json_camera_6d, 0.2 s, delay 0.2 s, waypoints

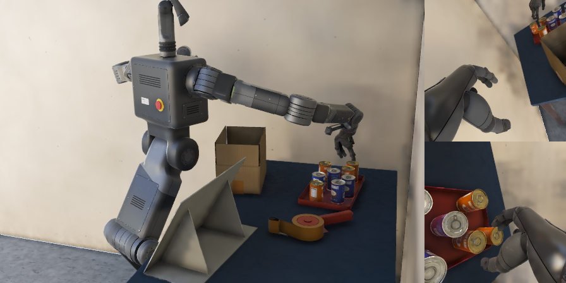R 559 61 2052, 36 89 26, -29 -16 94, 64, tips 15 7 125, 24 86 126, 6 86 125, -10 40 66, -22 39 60. L 6 -253 2402, 21 94 28, -97 17 14, 75, tips 15 -2 124, 24 -92 125, 6 -91 125, -10 -40 66, -21 -39 59. Base. Camera 1592, -4 -95 -30
{"right": {"position": [0.559, 0.061, 2.052], "rotation": [-0.887, 0.417, -0.198, -0.286, -0.160, 0.945], "gripper": 0.064, "thumb": [0.015, 0.007, 0.125], "index": [0.024, 0.086, 0.126], "middle": [0.006, 0.086, 0.125], "ring": [-0.010, 0.040, 0.066], "little": [-0.022, 0.039, 0.060]}, "left": {"position": [0.006, -0.253, 2.402], "rotation": [-0.084, 0.304, -0.949, -0.974, 0.175, 0.143], "gripper": 0.075, "thumb": [0.015, -0.002, 0.124], "index": [0.024, -0.092, 0.125], "middle": [0.006, -0.091, 0.125], "ring": [-0.010, -0.040, 0.066], "little": [-0.021, -0.039, 0.059]}, "base": [0.000, 0.000, 0.000]}

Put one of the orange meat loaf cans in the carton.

{"right": {"position": [0.560, 0.087, 2.057], "rotation": [-0.890, 0.412, -0.196, -0.282, -0.158, 0.946], "gripper": 0.064, "thumb": [0.015, 0.007, 0.125], "index": [0.024, 0.086, 0.126], "middle": [0.007, 0.086, 0.125], "ring": [-0.010, 0.040, 0.066], "little": [-0.021, 0.039, 0.059]}, "left": {"position": [0.006, -0.253, 2.402], "rotation": [-0.083, 0.302, -0.950, -0.975, 0.174, 0.140], "gripper": 0.075, "thumb": [0.014, -0.003, 0.124], "index": [0.023, -0.092, 0.125], "middle": [0.006, -0.091, 0.125], "ring": [-0.010, -0.040, 0.067], "little": [-0.021, -0.039, 0.059]}, "base": [0.000, 0.000, 0.000]}
